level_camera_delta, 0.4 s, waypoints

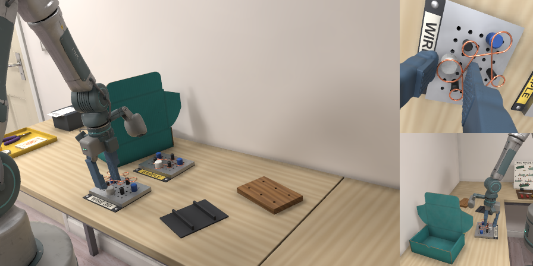R -297 518 1050, 6 99 8, 63 -10 77, 35. Base. Camera 1372, -3 36 93, 100 9 0

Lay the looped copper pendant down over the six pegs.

R500503500501500500494 B500500500
